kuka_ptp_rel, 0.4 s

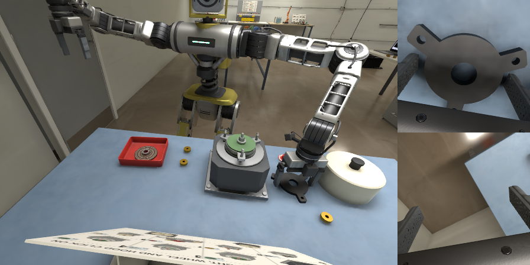R joints 131 80 -103 103 -76 115 -151, 351 -420 332, 0 0 -100, 7 100 0, 110. L joints 90 78 -120 96 87 -60 42, 371 448 12, 0 0 -100, -40 92 0, 110. Torso joints 400. Base. Camera 875 290 498, -77 -29 -57, -37 93 2

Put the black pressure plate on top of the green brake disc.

L: PTP_REL {A1 -0.03, A2 -0.08, A3 0.01, A4 -0.07, A5 0.01, A6 0.01, A7 0.01}
L: GRIP(80.0)
